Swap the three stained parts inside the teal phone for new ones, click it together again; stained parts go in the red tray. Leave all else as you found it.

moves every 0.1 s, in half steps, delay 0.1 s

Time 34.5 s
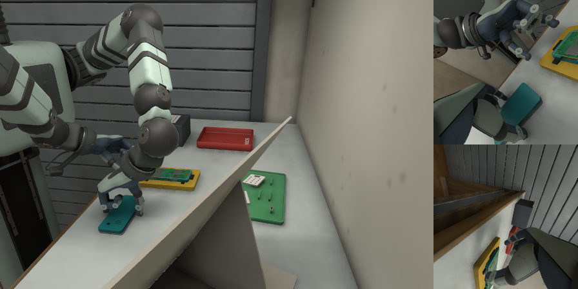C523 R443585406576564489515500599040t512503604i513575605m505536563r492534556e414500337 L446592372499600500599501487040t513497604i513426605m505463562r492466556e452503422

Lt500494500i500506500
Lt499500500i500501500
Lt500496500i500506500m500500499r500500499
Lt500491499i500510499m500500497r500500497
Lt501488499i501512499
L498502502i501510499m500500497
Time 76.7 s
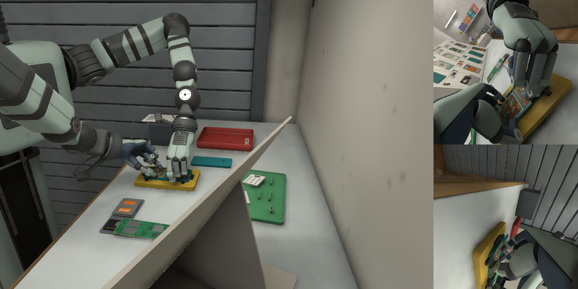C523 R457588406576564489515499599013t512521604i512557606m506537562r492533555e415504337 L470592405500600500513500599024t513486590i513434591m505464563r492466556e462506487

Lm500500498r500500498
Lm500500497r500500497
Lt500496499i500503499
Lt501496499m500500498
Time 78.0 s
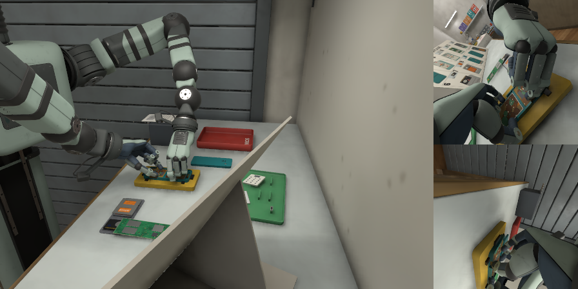C523 R457588406576564489515499599013t512521604i513557605m506537562r492533555e415504337 L470592405500600500513500599022t513485591i514437591m505464559r492466552e462506487

Lt500493499i501507499m500500499r500499499
L498496500t500492498i501507498m500500498
Ri502503501 L500496500t501491498i501508498
L500496500i501509497r500500499
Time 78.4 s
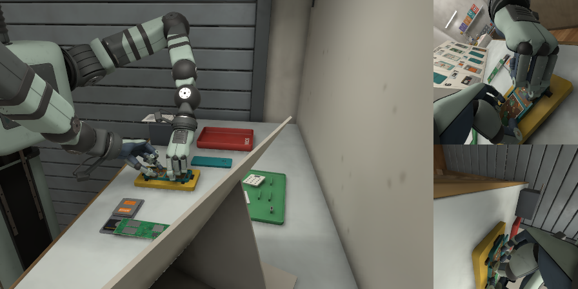C523 R457588406576564489515499599013t512521604i512557606m506537562r492533555e415504337 L470591405500600500513500599022t513485591i514437592m505463558r492465551e462506488

Ri502503500 L498492500t501490497m500500499
L498488500t501489497i502510497m500499499r500500499
L500490500
Lt501488497i502512496m500500498r500500499
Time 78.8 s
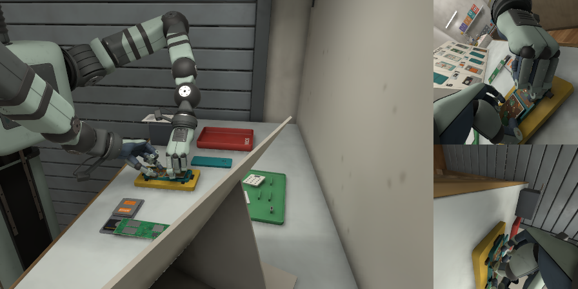C523 R457588406576564489515499599013t512521604i513557606m506537562r492533555e415504337 L470590405500600500513500599022t513485591i514437592m505463557r492465551e461505488

Lt501487496r500499498
hold
Ri501503500 Lt501486496i502514495m500499499
hold
Lt501484495i502515494m500499499r500500499
hold
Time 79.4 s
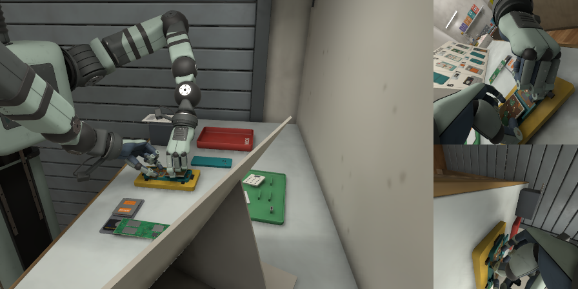C523 R457588406576564489515499599013t512521604i513557605m506537562r492533555e415504337 L470589405500600500513500599022t513485591i514438592m505462554r492464548e461505488

L498496500
L501488506t501487496i502512495m500500499
L507480513t501489497i502511496
Rt500500501 L522480536500496500500t500490497i501510496
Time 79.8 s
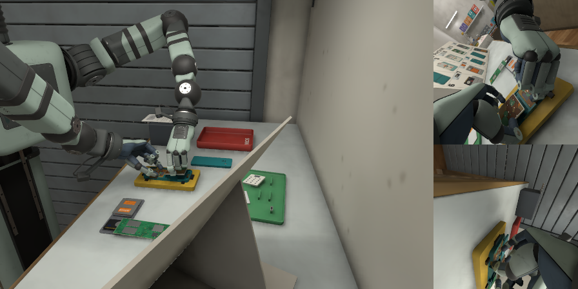C523 R457588406576564489515499599013t512522604i513558605m506537562r492533555e415504337 L471587406500600500513500599022t514485591i514438592m505462553r492464547e461504489

L537488558500492500500i501509497
Ri501502501 L547494577500490500500t500491498i501508497
L554498585500490500500t500492498
Rt501499500 L556500586500490500500i501507497e474522553
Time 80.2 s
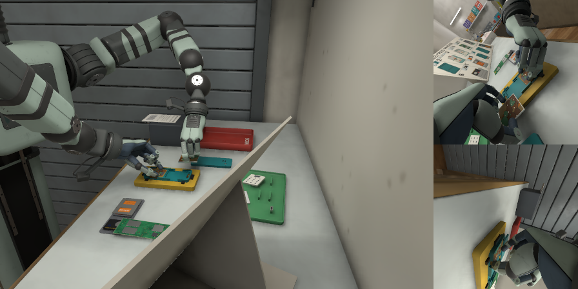C523 R457588406576564489516499599013t512522605i512558605m506537562r492533555e415504337 L479585419500600500507500600022t513485591i513437592m505462553r492464547e456505498

L556500586500490500500e475524547
Ri502502501 L554500587502490500500e478520539
L556498584502490500500t500493498i501507498
L554500585502490500500
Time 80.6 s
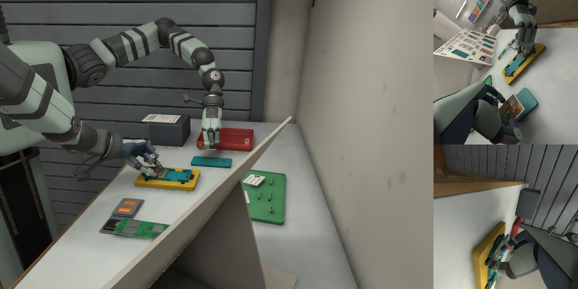C523 R457588406576564489515499599013t513521605i513557605m506537562r492533555e415503337 L490585437500600500500500600022t513485591i514437591m505462553r492464547e450509509

L554500585500488500500
L554500585500488500500
Ri501502501 L553500583502490500500
L546500573502492500500
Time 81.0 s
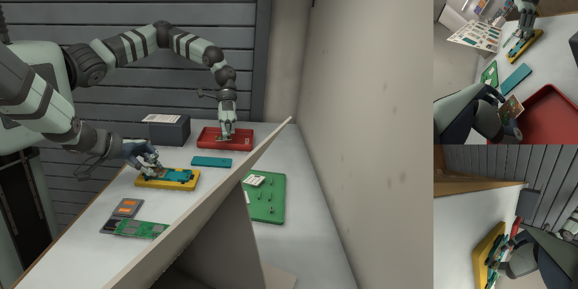C523 R457588407576564489515499599013t513521605i513557605m506537562r492533555e415504337 L501585453500600499493501600022t513485591i514437592m505462553r492464547e447512513

L537502558502492500500
Ri501503501 L524508540
Rt500501500 L515510523
Rt500501499
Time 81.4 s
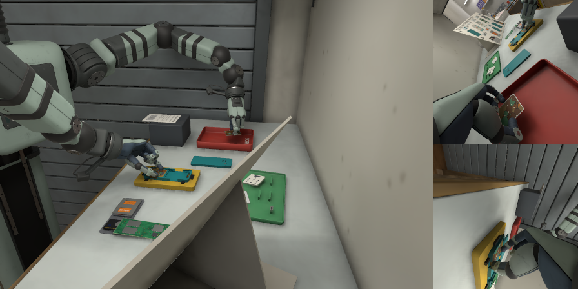C523 R457588407576564489515499599013t513521605i513556606m506537562r492533555e415504337 L509587467500600500488500599022t513485591i514437592m505462553r492464547e448512513

Ri501503500 L500500500
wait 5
Rt500501501
L498500498
hold
hold
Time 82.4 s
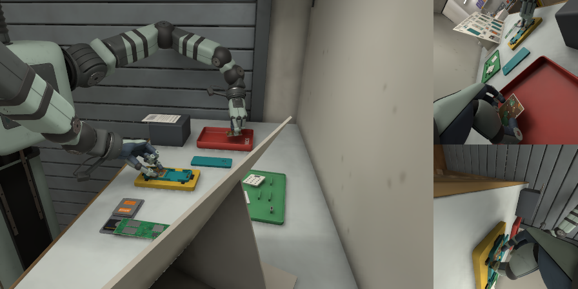C523 R457588406576564489515499599013t512522604i513557605m506537562r492533555e415504337 L510587467500600500488500599022t513485591i514437592m505462553r492464547e448512512

L498498498
Rt501500500
L500500498
L500510500
L498520500
L498526500
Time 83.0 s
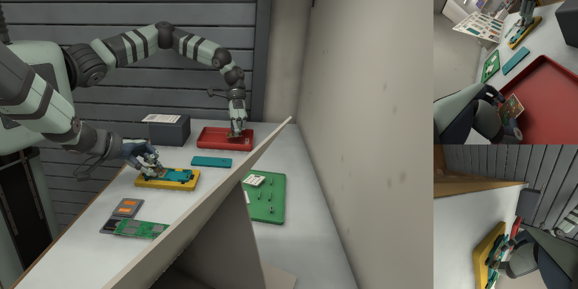C523 R457588406576564489515499599012t513522605i512557605m506537562r492533555e415504337 L510589467500600500488500599022t513485591i514437592m505462553r492464547e449512512

Rt501499499 L498528500
Ri502502501 L498522500
L500514500t500495499i501505499
L500504498t500498500i500502500
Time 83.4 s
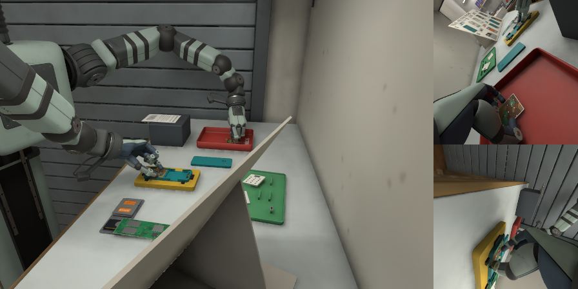C523 R457588406576564489515499599013t513521604i513557605m506537562r492533555e415504337 L510594467500600500488500599022t513485591i514437592m505462553r492464547e450514512

L498496498t500501500i500499500
L498494498
Rt499500501 L498494500t500502500i500498500
L498494500t500503500i500496500m500501503r500501503
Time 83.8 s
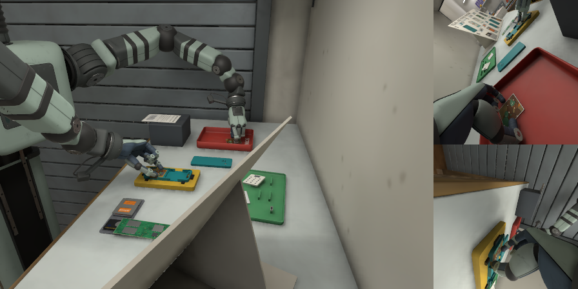C523 R457588406576564489515499599013t513521604i513557605m506537562r492533555e415504337 L510594467500600500488500599023t513485591i514437592m505462553r492464547e450514512

Lm500501506r500501504
Lm500502506r500501504
Lm500500505r500501505
Lm500500504
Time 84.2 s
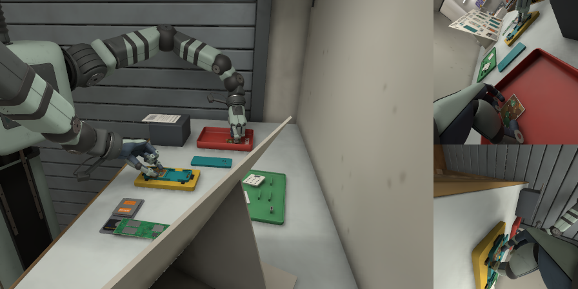C523 R457588406576564489515499599013t512521605i513557605m506537562r492533555e415504337 L510593467500600500488500599027t513488591i514433592m505464559r492465551e450514512

Ri501503501 Lr500501503
hold
Rt500501500 Lm500500501
L498496500r500500501
L498482500
L497470494500500498500
